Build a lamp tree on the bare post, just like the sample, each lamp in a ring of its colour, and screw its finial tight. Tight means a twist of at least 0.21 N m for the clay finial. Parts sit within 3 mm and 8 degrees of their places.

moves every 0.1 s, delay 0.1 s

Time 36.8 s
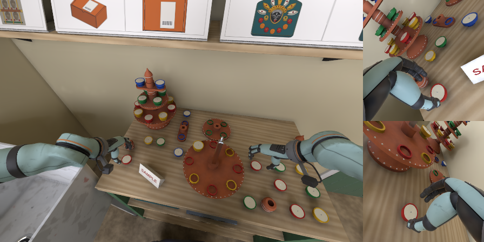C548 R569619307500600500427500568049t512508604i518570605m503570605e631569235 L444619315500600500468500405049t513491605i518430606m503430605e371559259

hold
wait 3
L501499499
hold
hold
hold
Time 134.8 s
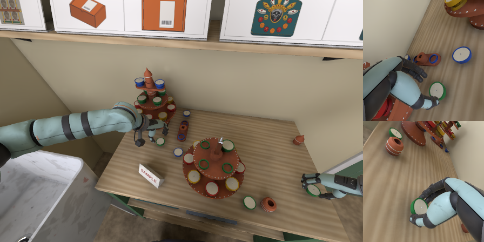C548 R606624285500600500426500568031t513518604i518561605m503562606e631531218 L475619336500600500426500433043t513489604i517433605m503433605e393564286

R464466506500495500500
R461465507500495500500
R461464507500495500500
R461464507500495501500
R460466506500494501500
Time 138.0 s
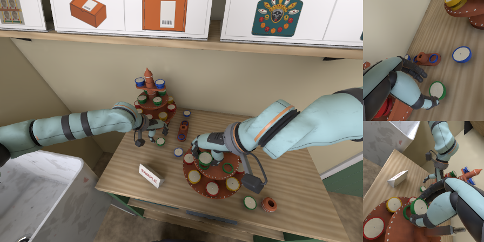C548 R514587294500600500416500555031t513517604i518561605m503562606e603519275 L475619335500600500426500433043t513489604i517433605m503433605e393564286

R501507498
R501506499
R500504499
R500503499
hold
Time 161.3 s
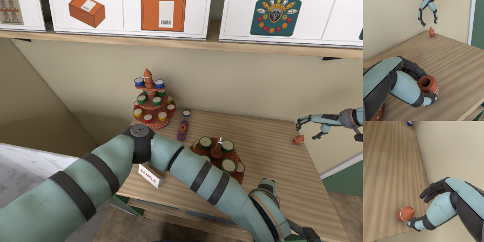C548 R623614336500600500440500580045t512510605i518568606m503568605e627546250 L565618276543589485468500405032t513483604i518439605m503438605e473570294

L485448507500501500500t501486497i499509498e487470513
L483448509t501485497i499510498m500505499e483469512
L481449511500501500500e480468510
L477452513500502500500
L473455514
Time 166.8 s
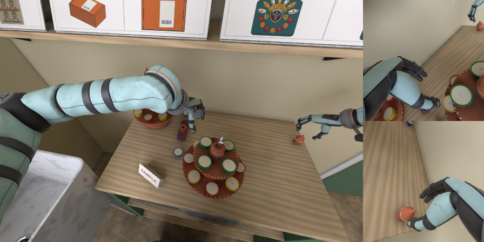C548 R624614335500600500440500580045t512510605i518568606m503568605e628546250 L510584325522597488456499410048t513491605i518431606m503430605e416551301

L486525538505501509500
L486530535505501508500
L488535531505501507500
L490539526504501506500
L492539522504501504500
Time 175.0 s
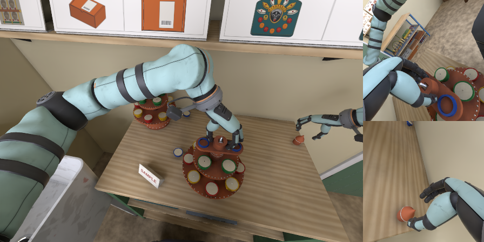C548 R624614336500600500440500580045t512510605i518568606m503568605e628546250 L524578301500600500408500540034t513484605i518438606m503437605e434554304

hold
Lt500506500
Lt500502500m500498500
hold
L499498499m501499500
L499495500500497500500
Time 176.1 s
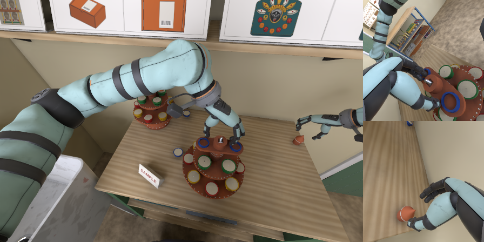C548 R624614336500600500440500580045t512510605i518568606m503568605e628546250 L523576304500600500405500531050t512492605i518429606m504430605e432552304

L492507530502482499500
L490508530503482499500
L488509529504482500500
L488511527505482500500
L488514526505482500500
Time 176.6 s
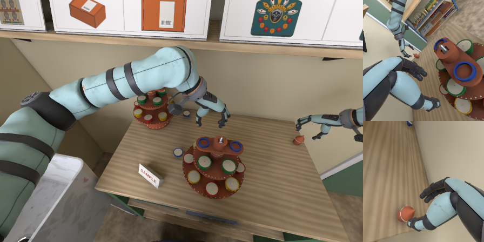C548 R624614335500600500440500580045t512510605i518568606m503568605e628546250 L520580319501600503400501501050t512492605i518429606m504430605e427553303

L488517526504482500500
L489521529504482501500
L490523533504482501500
L490525537503482501500
L489526541502482501500
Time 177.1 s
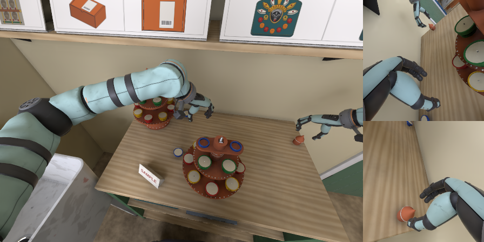C548 R624614335500600500440500580045t512510605i518568606m503568605e628546250 L514590335497599510406501467050t512492605i518429606m504430605e424557302

L490526543502482501500
L491526544503482502500
L491526543503483502500
L491526543503483502500
L492525540503484502500
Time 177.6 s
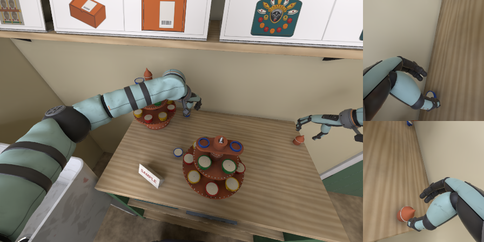C548 R624614335500600500440500580045t512510605i518568606m503568605e628546250 L508607362490599511424500435050t512492605i518429606m504430605e432563303

L493523534503485503500
L495518523503487503500
L497513512503490502500
L498506504503494501500
L499500500
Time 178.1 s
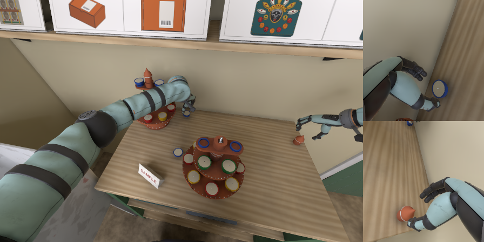C548 R624614335500600500440500580045t512510605i518568606m503568605e628546250 L505619378483598510444499417050t512492605i518429606m504430605e447567302

hold
hold
hold
hold
L499509498t500499500i499499500m499500500
L499519498t500495500i499502500m500502500
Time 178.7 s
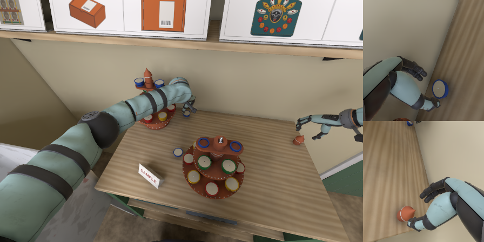C548 R624614335500600500440500580045t512510605i518568606m503568605e628546250 L505620379482598512445500416050t512492605i518429606m504430605e447567302

L499518499t500499500i500500499m500501500
L499512498t500498500m500501500
L499506498t500501500i500501500
Li500501500
hold
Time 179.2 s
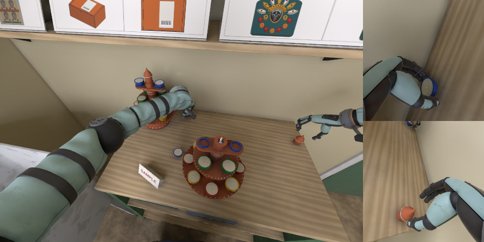C548 R624614335500600500440500580045t512510605i518568606m503568605e628546250 L505628379482598512445500416046t513490605i518430605m504431605e450571301

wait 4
L498498497
hold
L499498498
hold
Lt500498500i500503500m500503500
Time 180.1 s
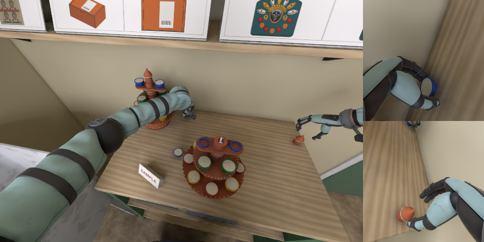C548 R624614335500600500440500580045t512510605i518568606m503568605e628546250 L505628379482598512445500416046t512490605i518431605m504431605e450571301

Lt500492500i500508500m500509500
Lt500498500i500501500m500501500
Lt501493499i500504500m500502500
Lt500497500i500504500m500504500
Lt500496500
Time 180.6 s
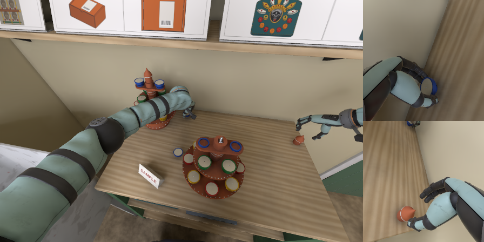C548 R624614335500600500440500580045t512510605i518568606m503568605e628546250 L505628379482598512445500416038t513485605i518435605m504435605e450571301

Lt500501500i500501500m500503500
Lt500495499i500502499m500500499
Lt501490498i500504499m500501499
Lt501487498i500506499m500502499
L499496497m500504499
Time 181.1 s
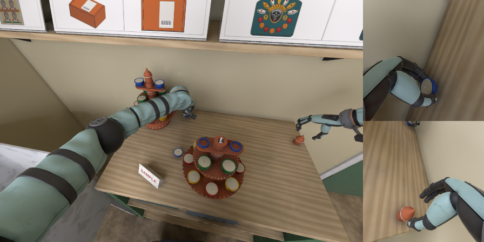C548 R624614335500600500440500580045t512510605i518568606m503568605e628546250 L505628379482598512445500416034t513484605i518438605m504437605e450571301

L500489494i499508499m500505499
L502480489
L506472479
L510467470t500489498e483486505
L512464465499500500500
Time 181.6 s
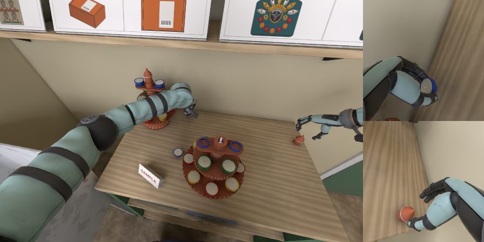C548 R624614335500600500440500580045t512510605i518568606m503568605e628546250 L507621374482598512445500416032t513482605i518439605m503438605e445569302

L514463463
L514463462
L514463461
L515464461
L515465460
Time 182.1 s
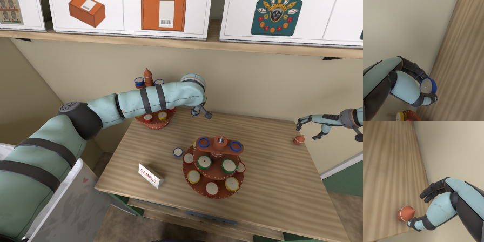C548 R624614335500600500440500580045t512510605i518568606m503568605e628546250 L515601354483598512445500416032t513482605i517439605m503438605e439560304

L516466460
L516466460
L517466459
L517467459
L517468458
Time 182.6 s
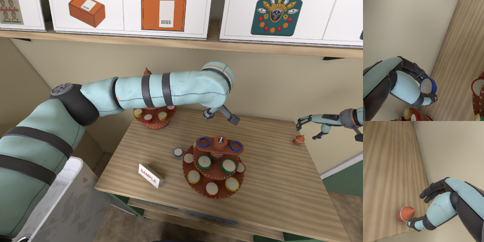C548 R624614335500600500440500580045t512510605i518568606m503568605e628546250 L523585335483598512445500416032t513482605i517439605m503438605e444548305

L517471457
L515477453
L513484452
L510492457
L506498465
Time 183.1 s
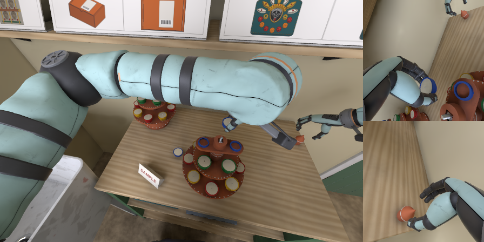C548 R624614335500600500440500580045t512510605i518568606m503568605e628546250 L532572311482598512445500416032t513482605i517439605m503438605e454531302

L503501478
L500501490
L499501496
L499499498500500499500
hold
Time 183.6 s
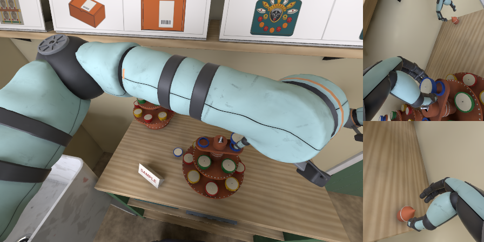C548 R623614336500600500440500580045t512510605i518568606m503568605e628546250 L534572299482598511445499416032t513482605i517439605m503438605e459527300

hold
L500503499
L501507500
L500507500
L499505499
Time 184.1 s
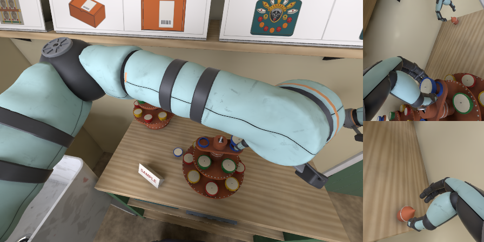C548 R624614335500600500440500580045t512510605i518568606m503568605e628546250 L535574299483598511445500416032t513482605i517439605m503438605e459528300

L498504499
L498503499
L499501499
hold
hold
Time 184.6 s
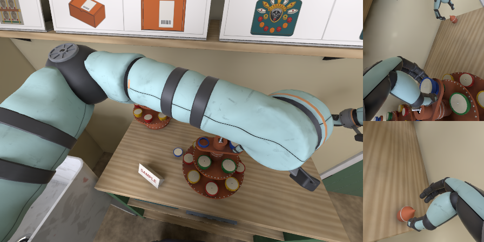C548 R623614335500600500440500580045t512510605i518568606m503568605e628546250 L535576299483598511445500416032t513482605i517439605m503438605e459530300

hold
hold
hold
L498499500
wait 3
Lt500494499i500503500m500502500
Lt500501500i500501500m500501500
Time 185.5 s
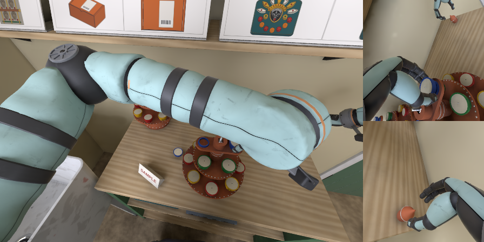C548 R623614335500600500440500580045t512510605i518568606m503568605e628546250 L535576299483598511445500416032t513482605i517439605m503438605e459530300

Li500499500m500499500
Lt500501500i500498500m500498500
Lt500501500i500497500m500497500
Lt500503500i500497500m500497500
Lt500508500i500494500m500494500
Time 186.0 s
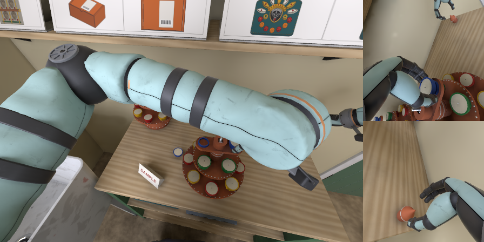C548 R623614335500600500440500580045t512510605i518568606m503568605e628546250 L535576299483598511445500416036t512484605i518436606m503435606e459530300

Lt500507500
Lm500497500
hold
L498493500499500499500
L495484503
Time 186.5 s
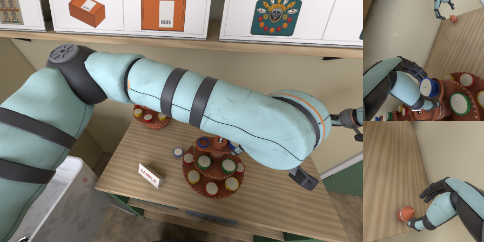C548 R623614335500600500440500580045t512510605i518568606m503568605e628546250 L535577299483598511445500416049t512492605i518431606m503430606e459530300

L489480506498500498500
L481482509497501497500
L471489511497501496500e465510507
L460497513497500497500e455515507
L455507513497500497500e451519504
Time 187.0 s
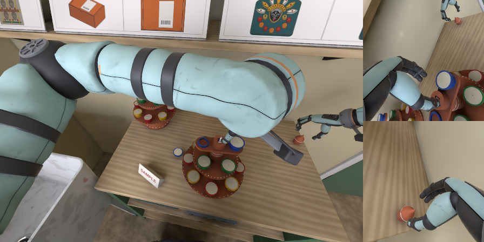C548 R623614336500600500440500580045t512510605i518568606m503568605e627546250 L529569303487599508444499417049t512492605i518430606m503430606e447529302

L456517511498500497500e451529502
L463528511498499498500
L473538512498499498500
L481543512499499498500
L485545512499499498500
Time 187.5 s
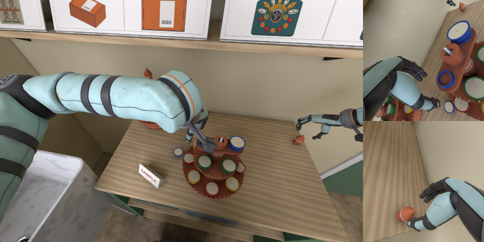C548 R624614335500600500440500580045t512510605i518568606m503568605e628546250 L508579310493600503445499417049t512492605i518430606m503430606e423545303

L486545513499499498500
L485545514499500498500
L484543514500500498500
L483540513500500498500
L486534510500500498500
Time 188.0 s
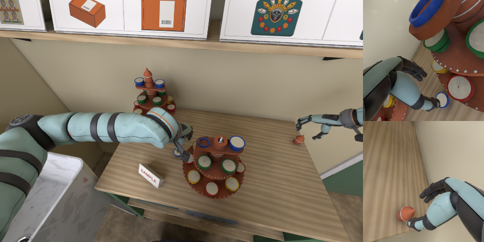C548 R624614335500600500440500580045t512510605i518568606m503568605e628546250 L499607318497600501445499416049t512492605i518430606m503430606e412567297

L490525507500500498500
L494514504
L497504501500500499500
hold
hold
